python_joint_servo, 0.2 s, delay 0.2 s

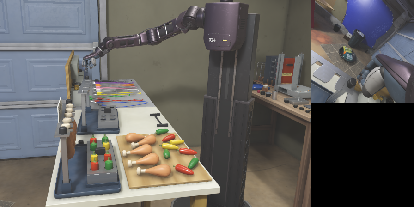R joints -41 62 45 72 55 -38 25, 288 -711 254, 15 -11 -98, 60 -78 18, 0, tips 18 37 69, 14 40 105, 5 37 63, -8 33 56, -19 32 51. Torso joints 845. Base. Camera 1515 524 535, -82 -51 -27, -54 84 2
arm.servo_j([-0.720, 1.085, 0.792, 1.254, 0.958, -0.670, 0.433])
arm.gripper.move(0.000)
arm.move_thumb(0.018, 0.037, 0.069)
arm.move_index(0.014, 0.040, 0.105)
arm.move_middle(0.005, 0.037, 0.063)
arm.move_ring(-0.008, 0.033, 0.056)
arm.move_little(-0.019, 0.032, 0.051)
torso.move(0.845)
base.move(0.000, 0.000, 0.000)

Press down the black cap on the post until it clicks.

arm.servo_j([-0.690, 1.088, 0.714, 1.213, 0.960, -0.611, 0.442])
arm.move_thumb(0.018, 0.037, 0.067)
arm.move_index(0.015, 0.039, 0.104)
torso.move(0.846)
